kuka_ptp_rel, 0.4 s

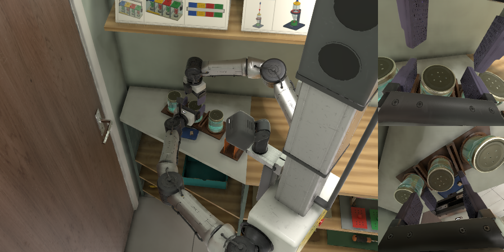R joints 116 30 -123 70 -62 81 132, 641 -253 167, 0 0 -100, -98 18 0, 78. L joints 81 -5 -94 49 0 27 -99, 640 -245 114, 13 -99 -8, -99 -13 -1, 84. Torso joints 234. Base. Camera -157 672 1540, 41 -45 -79, -76 -64 -3

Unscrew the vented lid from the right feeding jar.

R: PTP_REL {A1 7.09, A2 7.30, A3 -1.40, A4 15.53, A5 -0.56, A6 -0.42, A7 13.13}
L: PTP_REL {A1 1.94, A2 4.63, A3 -0.31, A4 15.05, A5 -1.46, A6 -5.09, A7 2.51}
